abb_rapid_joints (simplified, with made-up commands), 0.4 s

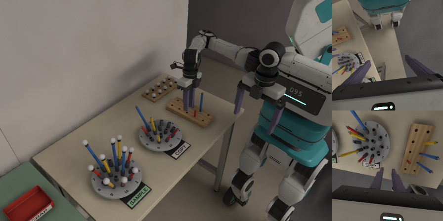R joints 100 93 -88 126 -81 94 114, 330 -383 175, 7 9 -99, -98 -18 -9, 30. L joints 129 7 -92 83 -52 97 -103, 371 -29 356, 0 0 -100, 0 100 0, 128. Torso joints 389. Base. Camera 1049 285 988, -50 -57 -65, -75 66 0
T_ROB_R: MoveAbsJ [100.5,92.7,-87.9,125.7,-81.1,94.3,113.5], v10, fine, tool0;
T_ROB_R: g_MoveTo 29.7;
T_ROB_L: MoveAbsJ [128.8,6.6,-92.4,82.5,-51.9,96.9,-102.5], v10, fine, tool0;
T_ROB_L: g_MoveTo 128.0;
Set_torso [388.6];
Set_base [0.0,0.0,0.0];

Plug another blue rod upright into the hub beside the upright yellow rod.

T_ROB_R: MoveAbsJ [104.0,109.6,-84.9,124.7,-74.0,105.0,98.0], v300, fine, tool0;
T_ROB_L: MoveAbsJ [129.0,6.5,-92.3,82.2,-51.8,97.1,-102.6], v10, fine, tool0;
Set_torso [386.4];
Set_base [-0.1,0.0,0.0];
